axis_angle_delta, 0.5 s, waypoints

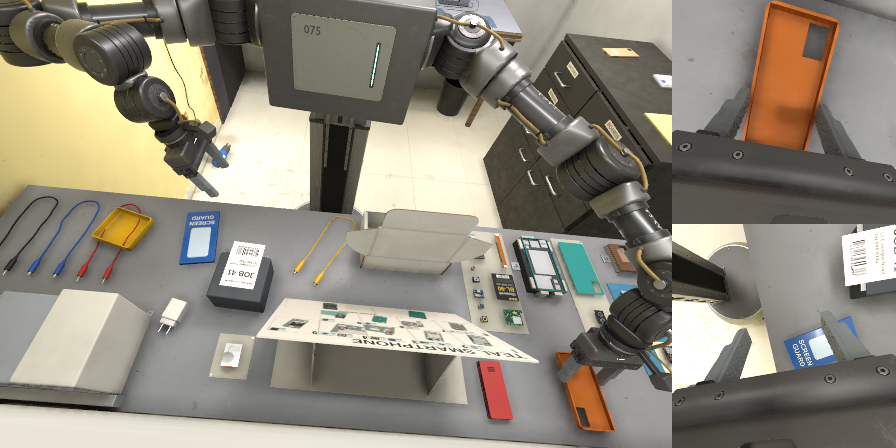R 362 -243 1033, -3 38 -92, 100 8 0, 80. L 639 632 880, 38 3 -92, 7 -100 0, 74. Base. Camera 807 55 1584, -55 -1 -83, -13 99 7

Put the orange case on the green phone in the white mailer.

right position: 0.0 0.0 0.0
left position: -6.2 -11.6 12.9; rotation: -0.23 -0.97 -0.03 1.6; gripper: 7.2
base: 0.0 0.0 0.0
